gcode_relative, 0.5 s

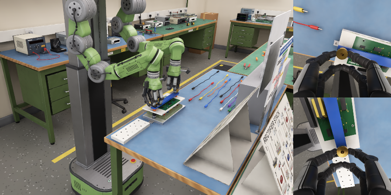R 426 -78 905, 0 1 -100, 98 -20 0, 22, tips 18 -18 146, 18 20 146, -18 6 141, -18 -4 141. L 414 155 905, 0 0 -100, 23 -97 0, 22, tips 19 19 146, 18 -20 146, -18 -5 141, -18 5 141. Base. Camera 1042 -1012 1472, -52 74 -43, 81 58 3

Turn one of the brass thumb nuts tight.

T1 G91 G1 X-1.8 Y0.4 Z-0.1 A-0.1 B0.0 C-4.2 S7.5
T2 G91 G1 X0.1 Y7.1 Z0.1 A-0.4 B0.0 C-25.3 S7.3
